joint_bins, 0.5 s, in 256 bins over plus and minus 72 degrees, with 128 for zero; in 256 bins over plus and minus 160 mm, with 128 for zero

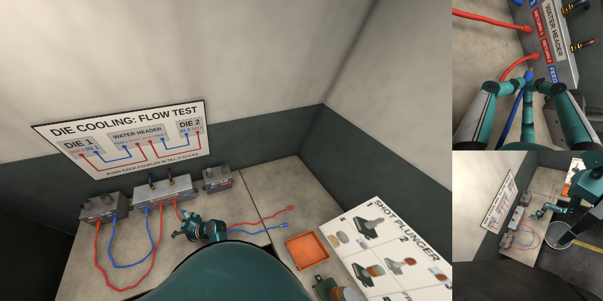R joints -18 -14 103 48 -78 8, 369 238 69, 62 61 -49, 78 -44 44, 3, tips 0 -13 151, 3 2 147, -11 6 151. Torso joints 837. Base. Camera 110 8 851, 68 7 -73, 10 -99 0

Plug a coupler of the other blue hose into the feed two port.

104 123 122 118 182 159 0 128 129 128 127 128 127 129 128 128 128 128 128 128
